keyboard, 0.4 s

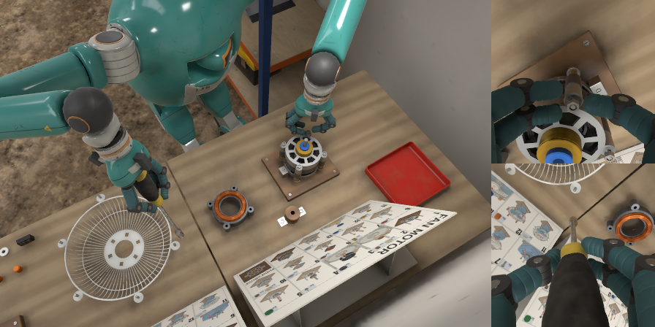R -200 669 275, 23 94 -26, 27 19 94, 15, tips 0 -17 145, 12 15 146, -12 16 146. L 145 824 535, -1 100 -1, 100 1 -9, 17, tips 0 17 130, 12 -16 130, -12 -16 130. Base. Camera 930, -2 88 47, 100 3 0

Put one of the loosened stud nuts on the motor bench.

R> x15 L> x13 thumb 0 -3 0 index 0 5 0 middle 0 5 0
